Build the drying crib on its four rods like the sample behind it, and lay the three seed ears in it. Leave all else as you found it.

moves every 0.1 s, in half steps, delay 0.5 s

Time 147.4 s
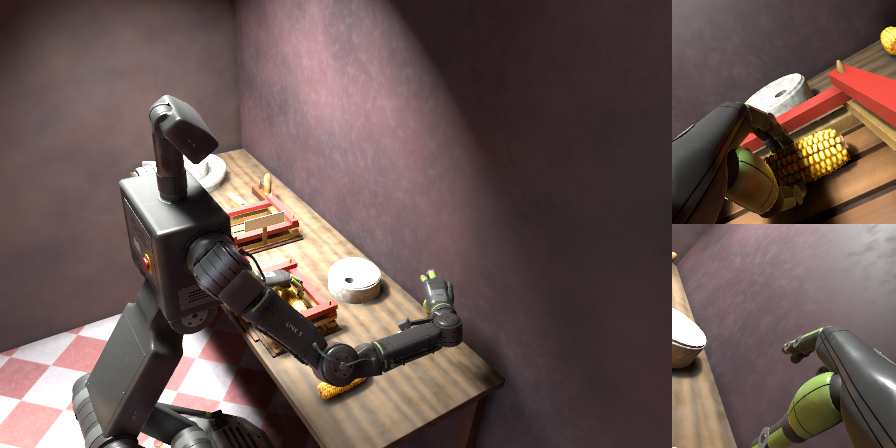C533 R572752554505573568492432573096t515489623i523602625m506600626r490541566l478539560e508734472 L477786584546589507424543451038t516481624i523428625m506427625r490457556l478459551e373756612

R497508501495502496500t500512502i500491500m500488500 L497500501t500493499i500503499m500504499
R497522501490504493500 Lt499500500i500501500m500501500
R496532503485504490500t500512501m500489500 Lt500502500i500498500m500498500
R496538503481506489500t500510500i501492499m500489500 L497496501501500498500t500504500i500496500m500496500
R496540505480506486500t500509500i501497500m500495500 L496486500503500495500t500505500i500493500m500494500r500501502l500501502
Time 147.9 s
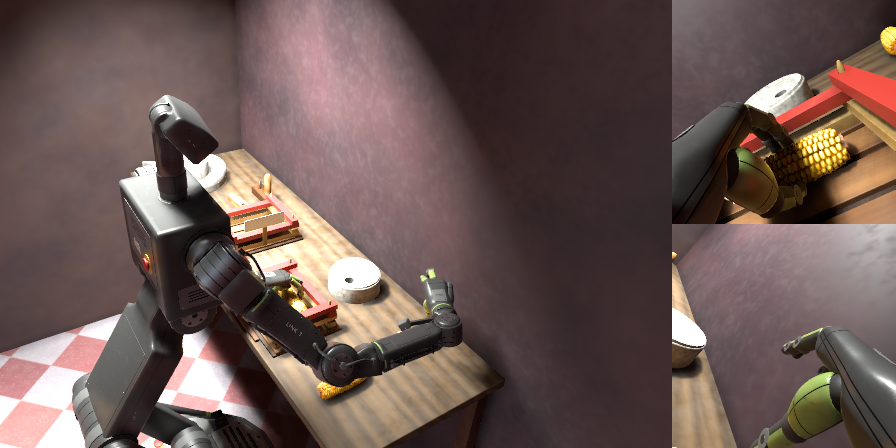C533 R572752554505573568492432573096t515488623i523602626m506606626r490541566l478539560e508734472 L477786584546589507424543451038t516481624i523428625m506427625r490457556l478459551e373756612

R496540503480506486500t500503500i500496500m500495500 L496474498507500490500t499505500i500494500m500494500r500503503l500501504
R495540502480506486500t500503500i500497500m500496500 L498472499508500488500t499502500m500497500r500502506l500501503
R496540503482506487500t500499500i500499500m500499500 L500474500506500487500r500501504l501502503
R496534505485506490500t500505500i500498500m500497500r500500499l501501499 L508484506504500491500l501502503e506498507
R496528505486506491500t500499500m500499500r500499500l501500500 L516494512504500495500r500500502l501501503
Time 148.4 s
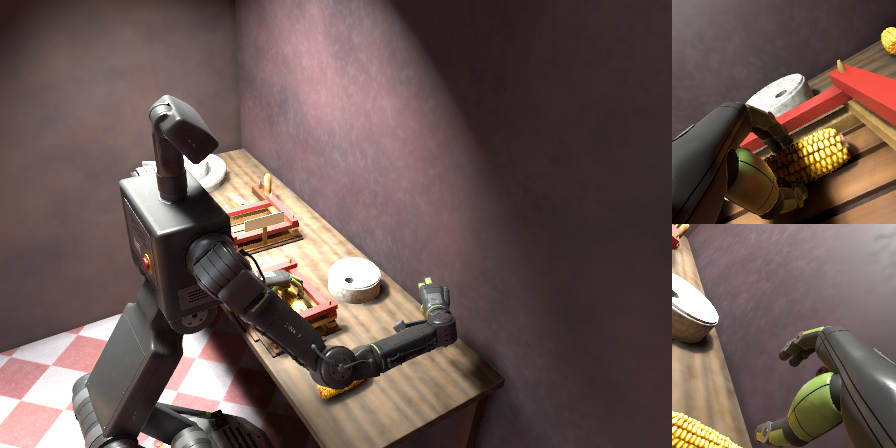C533 R572761554513580559490442581072t515503625i524590626m506590626r490541566l478539560e507735470 L477785584547588508425544451044t516484624i524425625m506424625r490457556l478459551e373756612

R496520503488504492500t500504500i500497500m500497500r500500499l501500499 L519498516r500500502
R497514501492502494500t500499500i500500499m500499500r500500501l500500501 L516496512r500500502l500500502
R498506499t500504500i500498500m500497500r500500499l500500499 L511496510r500500502
Rt500499500i500501500m500501500r500500501l500500501 L507492508r500500502
R497498501 L503470504501502498500r500500502
